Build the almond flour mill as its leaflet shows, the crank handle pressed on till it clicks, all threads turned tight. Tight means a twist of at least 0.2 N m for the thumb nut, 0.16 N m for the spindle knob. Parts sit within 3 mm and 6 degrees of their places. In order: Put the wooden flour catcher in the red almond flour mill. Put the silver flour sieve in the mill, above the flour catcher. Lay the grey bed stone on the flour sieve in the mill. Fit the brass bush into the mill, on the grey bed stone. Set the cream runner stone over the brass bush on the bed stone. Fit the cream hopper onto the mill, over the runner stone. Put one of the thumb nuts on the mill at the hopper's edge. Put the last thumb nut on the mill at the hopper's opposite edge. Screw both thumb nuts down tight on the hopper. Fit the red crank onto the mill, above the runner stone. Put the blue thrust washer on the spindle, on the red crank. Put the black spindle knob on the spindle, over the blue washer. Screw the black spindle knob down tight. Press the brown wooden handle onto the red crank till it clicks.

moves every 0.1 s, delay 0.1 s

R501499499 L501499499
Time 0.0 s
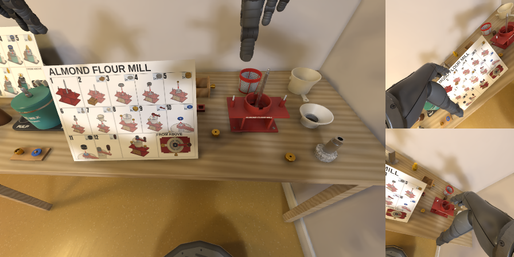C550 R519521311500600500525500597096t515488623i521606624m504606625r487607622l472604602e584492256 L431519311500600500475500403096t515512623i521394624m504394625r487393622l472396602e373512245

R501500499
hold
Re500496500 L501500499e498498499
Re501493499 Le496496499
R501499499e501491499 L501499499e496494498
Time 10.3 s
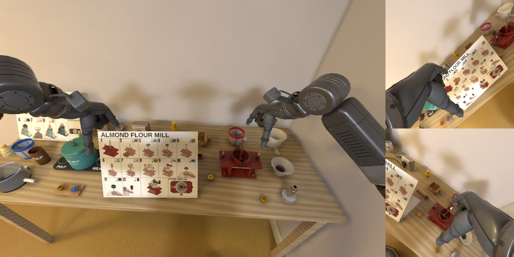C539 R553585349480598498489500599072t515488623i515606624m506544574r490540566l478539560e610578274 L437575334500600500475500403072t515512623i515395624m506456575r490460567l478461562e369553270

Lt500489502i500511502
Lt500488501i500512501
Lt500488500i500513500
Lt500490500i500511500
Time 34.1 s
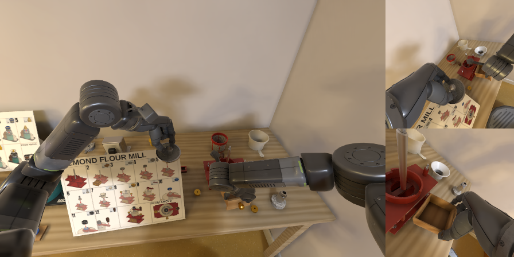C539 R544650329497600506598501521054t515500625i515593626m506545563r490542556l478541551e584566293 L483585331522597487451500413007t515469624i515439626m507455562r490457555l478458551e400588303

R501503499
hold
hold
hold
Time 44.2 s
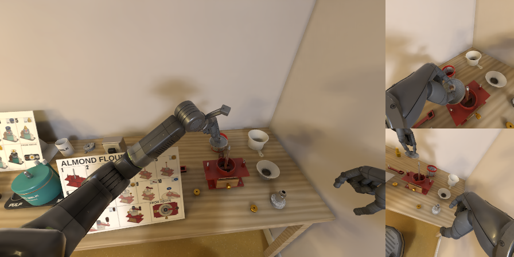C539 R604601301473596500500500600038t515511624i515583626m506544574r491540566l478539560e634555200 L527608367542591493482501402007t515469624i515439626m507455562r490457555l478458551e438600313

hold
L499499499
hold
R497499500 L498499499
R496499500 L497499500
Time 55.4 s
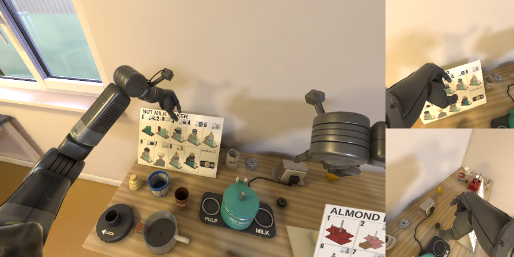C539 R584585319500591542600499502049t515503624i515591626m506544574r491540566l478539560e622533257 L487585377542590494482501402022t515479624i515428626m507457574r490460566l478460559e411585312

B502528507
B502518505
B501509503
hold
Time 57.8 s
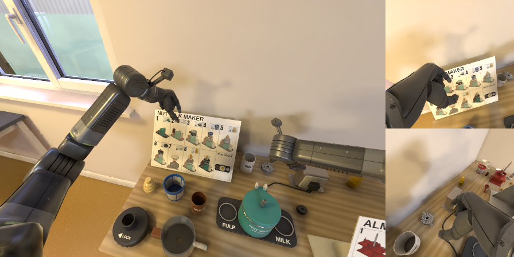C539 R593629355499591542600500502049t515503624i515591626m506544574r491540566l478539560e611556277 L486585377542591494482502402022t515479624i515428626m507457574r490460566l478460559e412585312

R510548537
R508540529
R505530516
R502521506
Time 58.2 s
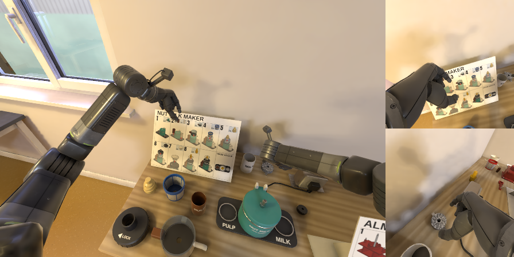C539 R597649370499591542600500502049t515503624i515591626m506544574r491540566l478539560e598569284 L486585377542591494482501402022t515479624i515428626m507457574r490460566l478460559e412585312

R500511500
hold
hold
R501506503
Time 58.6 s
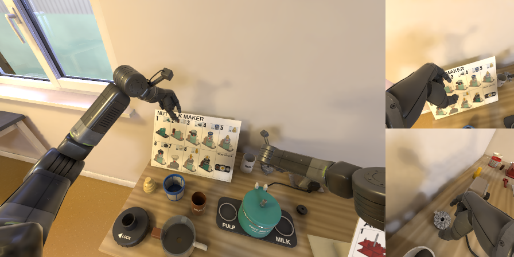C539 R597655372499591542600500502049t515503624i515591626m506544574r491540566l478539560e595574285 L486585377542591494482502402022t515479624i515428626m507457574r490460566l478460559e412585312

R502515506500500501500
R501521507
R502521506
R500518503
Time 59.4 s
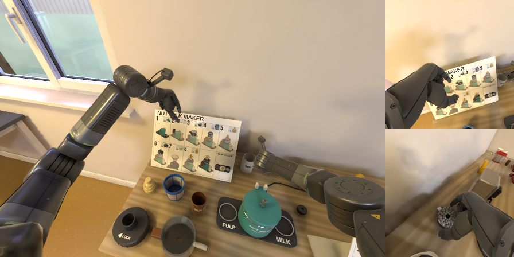C539 R598667375499591542600501502049t515503624i515591626m506544574r491540566l478539560e586584287 L486585377542591494482502402022t515479624i515428626m507457574r490460566l478460559e412585312

hold
Rt499505500i500497500
hold
Rt500505500
Rt500504500i500497500
Rt500504500
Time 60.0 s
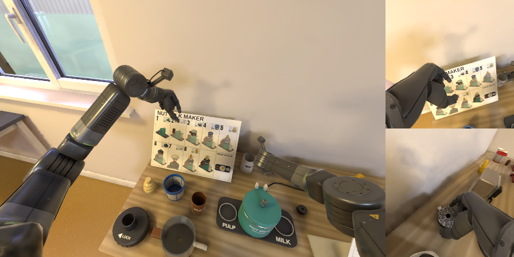C539 R598667375499591542600501502043t515508624i515588626m506544574r491540566l478539560e585584287 L486585377542591494482501402022t515479624i515428626m507457574r490460566l478460559e412585312

Rt500504500i500497500
Rt500504500i500497500
Rt500503500i500497500
Rt500503500i500497500
Rt500498500i500496500
Ri500496500
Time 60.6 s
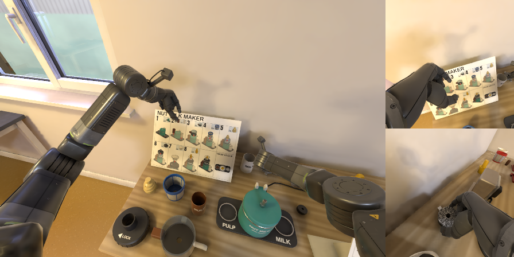C539 R598667375499591542600500502036t515512624i515582626m506544574r491540566l478539560e586584287 L486585377542591494482501402022t515479624i515428626m507457574r490460566l478460559e412585312

Rt500504500
Rt501515498i501488498m500500498r500500498l501501498
Rt502525496i502479496m500500497r500500497
R500495499t502526495i503476495m500500497l501500497e500495502
R500487499t502527494i503473494m500500497r500500497l501500497e505489502
R501477499m500500497e511483501
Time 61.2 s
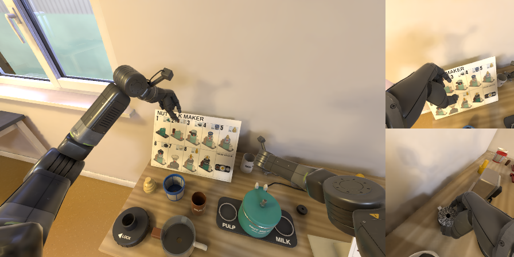C539 R598665375499591542600500502032t515515624i515580625m506544571r491540562l479539557e586582287 L486585377542591494482501402022t515479624i515428626m507457574r490460566l478460559e412585312

R501469499m500500497r499500497l500500498e516479500
R501458499m500500497r499500497l500500498e519473499
R500447499e521467498
R500437499m500500497r500501497l500501498e521462497
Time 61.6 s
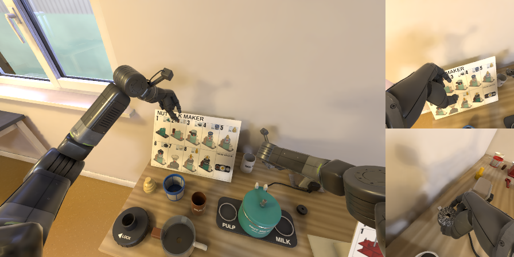C539 R598653375499591542600500502032t515515624i515580625m506544567r490540559l479539554e592575287 L486585377542591494482501402022t515479624i515428626m507457574r490460566l478460559e412586312

R500432498e520460495
R501429499m500500497l500501498e516461495
R500429499e512461494
R500430499m500501498r500501499l500501499e508463495
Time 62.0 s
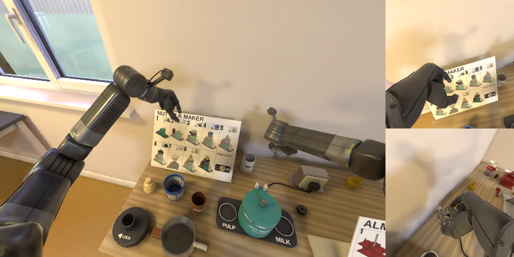C539 R598626375499590543600500502032t515515624i515580625m506544564r490541557l478541552e600559285 L486585377542591494482501402022t515479624i515428626m507457574r490460566l478460559e411585312

R500430499e506466495
R500432499e503470495
R500435499r500502499e500469495
R500447499
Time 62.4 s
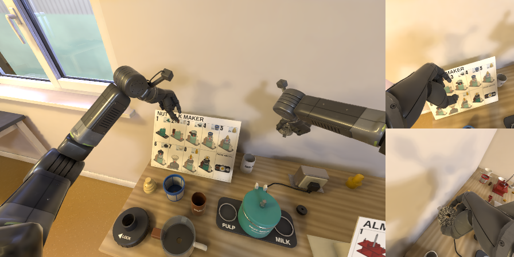C539 R598599375499591542600501502032t515515624i515580625m506545562r490542556l478542551e603545282 L486585377542591494482501402022t515479624i515428626m507457574r490460566l478460559e411585312

R500461499
R500480499
R500490499
R501497499
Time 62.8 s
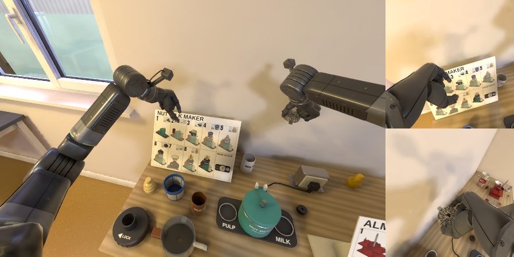C539 R598585375498591542600501502032t515515624i515580625m506545562r490543556l478542551e603537281 L486585377542591494482502402022t515479624i515428626m507457574r490460566l478460559e412585312

hold
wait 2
B499497500
B498491500
B497484500
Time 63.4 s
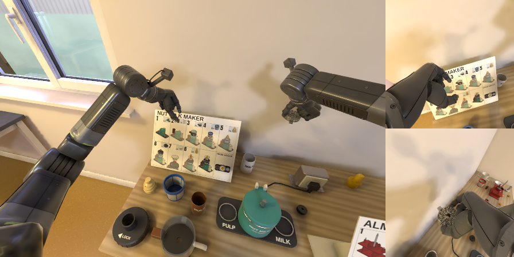C539 R598585375499591542600500502032t515515624i515580625m506545562r490543556l478542551e604537280 L487585376542591494482501402022t515479624i515428626m507457574r490460566l478460559e413585311

B495477500
B494471500
B492464500
B491459500
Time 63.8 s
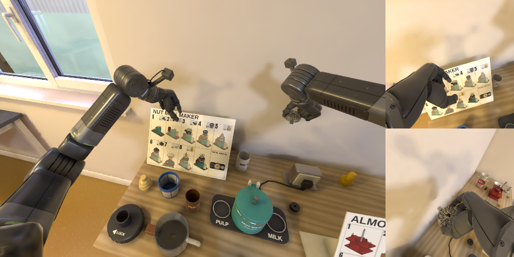C539 R598585375499591542600500502032t515515624i515580625m506545562r490543556l478542551e604537280 L487585376542591494482501402022t515479624i515428626m507457574r490460566l478460559e413585312

B490454500
B489449500
B488444501
B487439501
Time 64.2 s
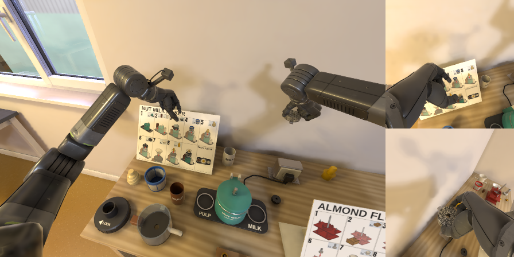C539 R598585375499591542600500502032t515515624i515580625m506545562r490543556l478542551e604537280 L487585376542591494482502402022t515479624i515428626m507457574r490460566l478460559e412585312

B487436500
B486432500
B485431500
B485430500
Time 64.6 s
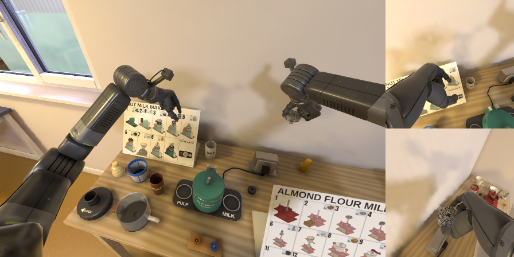C539 R598585375499591542600500502032t515515624i515580625m506545562r490543556l478542551e604537280 L487585376542591494482501402022t515479624i515428626m507457574r490460566l478460559e412585312

B485428500
B485427500
B484428500
B484427500
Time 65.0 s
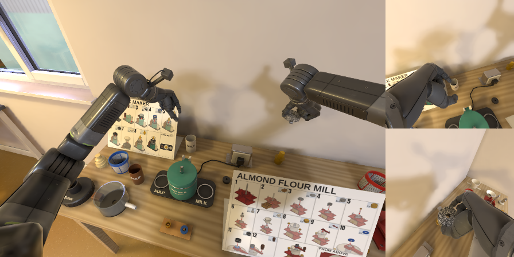C539 R598585375499591542600501502032t515515624i515580625m506545562r490543556l478542551e603537281 L486585377542591494482502402022t515479624i515428626m507457574r490460566l478460559e411585312

B485430501
B486431501
B486434500
B486438500
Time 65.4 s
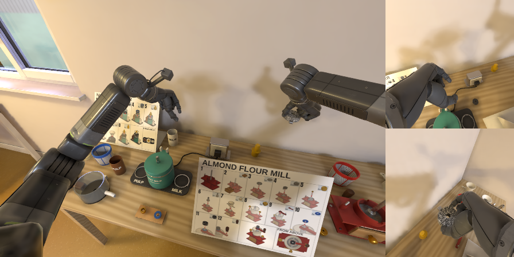C539 R598585375498591542600501502032t515515624i515580625m506545562r490543556l478542551e603537281 L486585377542591494482502402022t515479624i515428626m507457574r490460566l478460559e411585312

B487442500
B488445500
B490450500
B491456500
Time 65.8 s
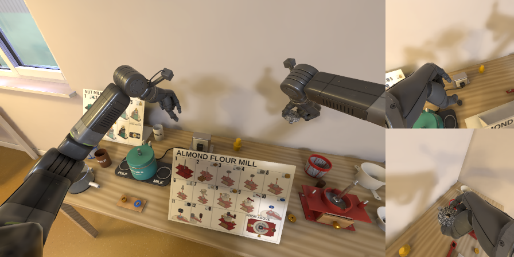C539 R598585375498591542600501502032t515515624i515580625m506545562r490543556l478542551e602537281 L486585377542591494482502402022t515479624i515428626m507457574r490460566l478460559e411585312

B492461500
B493468500
R497498499 B495474501
B496480500
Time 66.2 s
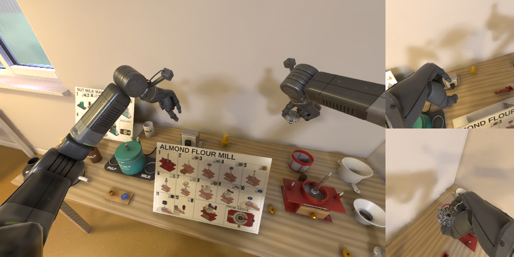C539 R598585375498591542600501502032t515515624i515580625m506545562r490543556l478542551e602537281 L486585377542591494482501402022t515479624i515428626m507457574r490460566l478460559e411585312

B497486500
hold
hold
hold
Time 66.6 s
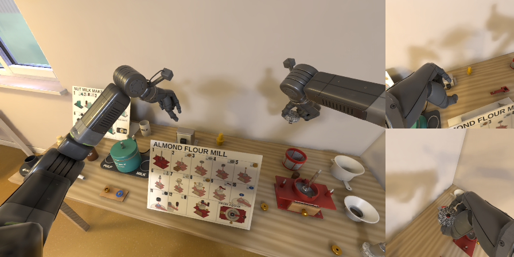C539 R597585375498591542600501502032t515515624i515580625m506545562r490543556l478542551e602537281 L486585377542591494482502402022t515479624i515428626m507457574r490460566l478460559e411585312

hold
hold
hold
hold
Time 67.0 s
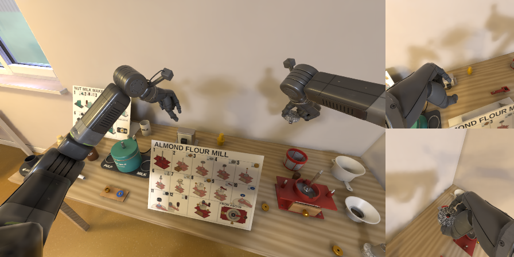C539 R598585375499591542600500502032t515515624i515580625m506545562r490543556l478542551e603537280 L486585377542591494482501402022t515479624i515428626m507457574r490460566l478460559e412585312

hold
hold
L492499496500501500500
L482499493
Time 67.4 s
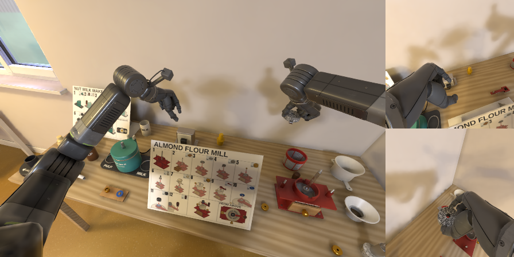C539 R598585375499591542600501502032t515515624i515580625m506545562r490543556l478542551e603537281 L486585377542591494482502402022t515479624i515428626m507457574r490460566l478460559e411585312

L465499487500503500500
L451498482500504500500
L440498478500505500500
L436500477500506500500
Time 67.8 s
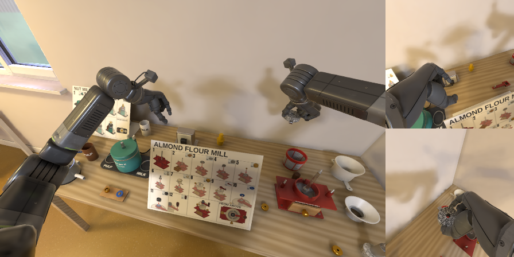C539 R598585375498591542600501502032t515515624i515580625m506545562r490543556l478542551e603537280 L474585372542591493479502402022t515479624i515428626m507457574r490460566l478460559e401585306

L437505477499506500500
L439513478499506500500
L444524480499506500500
L449534482500506501500
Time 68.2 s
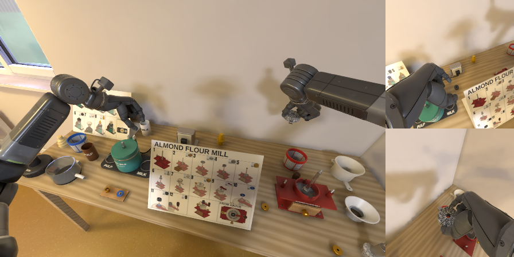C539 R598585375499591542600500502032t515515624i515580625m506545562r490543556l478542551e603537281 L448587364541590489471501404022t515479624i515428626m507457574r490460566l478460559e383581288

L456544484499506501500
L461551485499506500500e491510469
L462555485499505500500e498522473
L462557485500505500500
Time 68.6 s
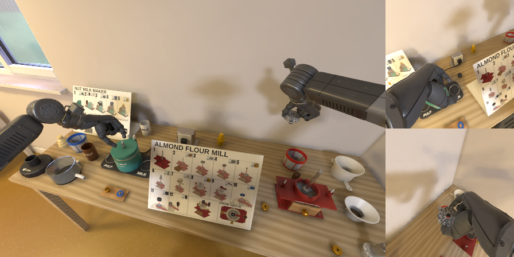C539 R598585376499591542600501502032t515515624i515580625m506545562r490543556l478542551e603537281 L427607358540590485463501407022t515479624i515428626m507457574r490460566l478460559e374583269

L462555485500506501500
L462556485499506501500
L463554486499506501500
L464554486500506501500
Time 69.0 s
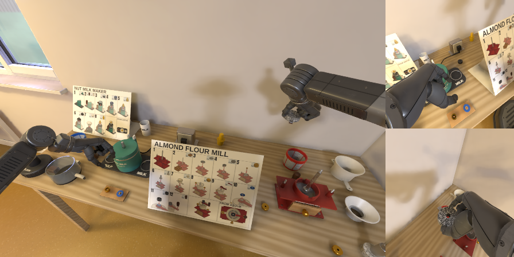C539 R598585375499591542600501502032t515515624i515580625m506545562r490543556l478542551e603537281 L413627353539590482457501410022t515479624i515428626m507457574r490460566l478460559e375590264

L469548488500505501500
L477540491500503501500
L487529495500502501500
L495520497
